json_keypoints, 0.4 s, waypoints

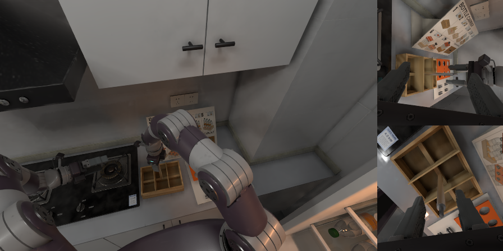R 484 9 997, 1 0 -100, 90 -43 1, 50. L 502 250 1081, 42 -80 -43, -20 -54 82, 94. Base. Head -16 47. Camera 21 -19 1747, 66 -18 -73, -27 -96 0
{"right": {"points": [482.7, 9.2, 1117.0, 452.1, 23.9, 996.7, 515.4, -6.0, 997.3]}, "left": {"points": [452.3, 345.8, 1132.4, 490.9, 218.8, 1127.3, 513.7, 280.5, 1034.3]}, "base": [0.0, 0.0, 0.000], "head": [-0.271, 0.814]}

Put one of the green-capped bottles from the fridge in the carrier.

{"right": {"points": [484.1, 8.7, 1159.0, 450.4, -0.2, 1039.0, 518.1, 17.4, 1039.1]}, "left": {"points": [452.1, 345.8, 1132.5, 490.8, 218.8, 1127.4, 513.6, 280.6, 1034.3]}, "base": [0.1, 0.2, 0.000]}
